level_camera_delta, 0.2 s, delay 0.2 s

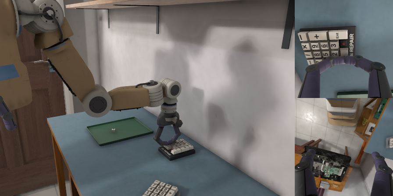R -293 178 354, 0 100 0, 72 0 69, 126, tips 0 -74 146, 0 74 147. L 80 485 883, 0 100 1, -88 0 -47, 0, tips 0 7 129, 0 -5 129. Base. Camera 514, 0 31 95, 100 0 0

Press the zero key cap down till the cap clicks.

R501500500500500500500 L499508499500500500501t500493497i500511495 B500500500
